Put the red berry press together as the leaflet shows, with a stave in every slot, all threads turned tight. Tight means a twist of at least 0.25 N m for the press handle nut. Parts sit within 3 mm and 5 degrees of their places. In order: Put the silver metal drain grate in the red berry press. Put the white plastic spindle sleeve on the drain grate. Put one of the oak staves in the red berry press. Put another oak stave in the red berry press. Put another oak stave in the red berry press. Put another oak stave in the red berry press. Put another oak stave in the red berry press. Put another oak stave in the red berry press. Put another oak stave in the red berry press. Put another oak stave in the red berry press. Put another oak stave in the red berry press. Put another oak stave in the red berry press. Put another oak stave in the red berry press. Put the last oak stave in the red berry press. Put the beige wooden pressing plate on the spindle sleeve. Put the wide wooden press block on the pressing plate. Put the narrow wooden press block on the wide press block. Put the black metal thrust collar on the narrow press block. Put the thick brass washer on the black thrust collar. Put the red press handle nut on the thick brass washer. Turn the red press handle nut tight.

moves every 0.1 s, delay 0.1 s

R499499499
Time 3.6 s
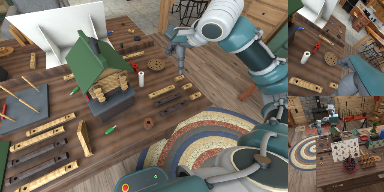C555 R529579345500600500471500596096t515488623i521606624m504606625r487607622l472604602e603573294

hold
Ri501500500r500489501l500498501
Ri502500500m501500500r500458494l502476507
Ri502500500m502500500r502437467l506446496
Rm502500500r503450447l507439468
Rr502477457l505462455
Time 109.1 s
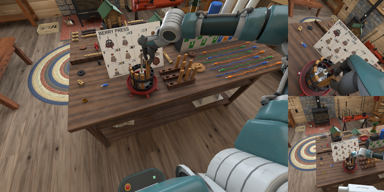C555 R504597367500600500446500584001t515535624i516557626m506545563r490543555l478542551e589532307

R499536498
R499530498
R499522498t502508498i501491498
R500515499t500503499i500497499
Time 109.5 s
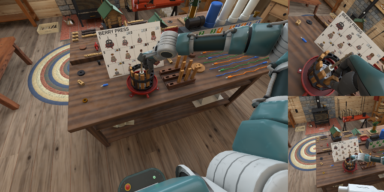C555 R504612367500600500449500586001t515535624i516557626m506545563r490543555l478542551e588538309

R500512499t500499500i500501500
R499507499t500499500
Rt500498500i500502500
Rt500498500i500502500
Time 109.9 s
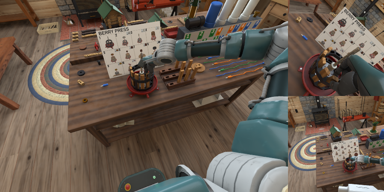C555 R504618367500600500449500586004t515533625i516558626m506545563r490543555l478542551e587541310

Rt500495500i499506500m500500502r500499501l500499501
Rt500497500r500499502l500500503
Rt500499500i499504499m500499507r500498506l500499504
Rt500502500i500500499m500499504r500499504l501497504
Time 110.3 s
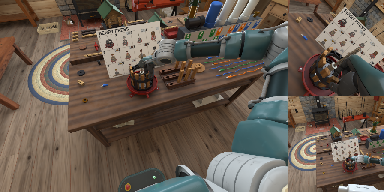C555 R504618367500600501449499586010t515529625i516563626m506545564r490542557l478541552e587541311

R500490498t500498500i500503500m500498505r500499506l501498505
R500477499t500498500m500499504r500499505
R511473502499502502500e512492489
R527478506498504504500m500500502l501500501e522496481
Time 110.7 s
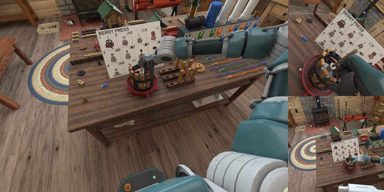C555 R505614367500600501449499586011t515528625i516566626m507543571r490541564l478539558e588540309

R541490511497506506500m500501502r500500501l501500501e526505478
R547501513497506506500e527512477
R548508513497505505500
R548509512498505505500
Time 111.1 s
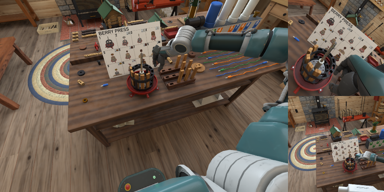C555 R519609372492600497456499590012t515528625i515567626m507543573r490540566l479539559e598541301

R548509512498506505500
R549509512497506505500
R549509513497505505500
R548509513498505505500
